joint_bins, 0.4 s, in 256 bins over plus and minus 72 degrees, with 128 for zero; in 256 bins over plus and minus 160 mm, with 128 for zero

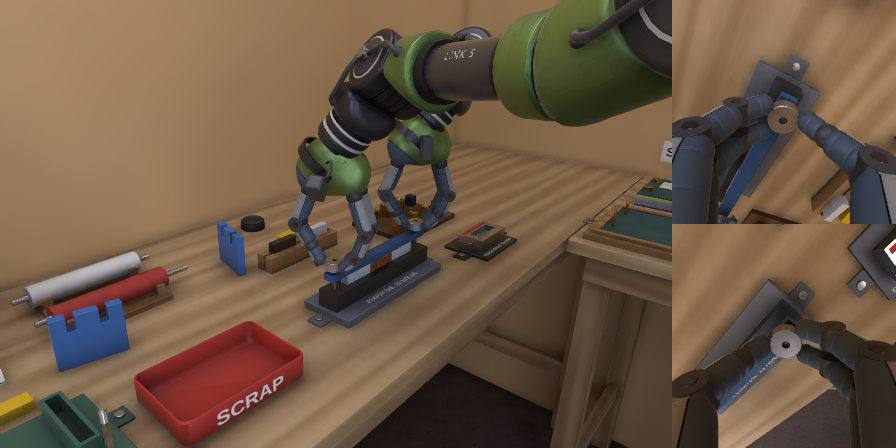R joints -11 4 78 29 -53 132, 523 -95 82, 0 0 -100, -67 -74 1, 19, tips 0 -18 145, 12 17 146, -12 17 147. L joints -23 6 77 -32 -57 -123, 523 88 83, -1 -1 -100, 92 38 -1, 19, tips 0 19 146, 12 -17 146, -12 -17 147. Torso joints 816. Base. Camera 121 535 368, 62 -69 -37, -75 -67 0

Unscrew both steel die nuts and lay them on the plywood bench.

132 144 108 137 79 54 3 128 133 126 128 125 127 128 125 127 126 146 104 127 76 204 3 128 120 124 128 133 126 128 134 126 128 128 128 128
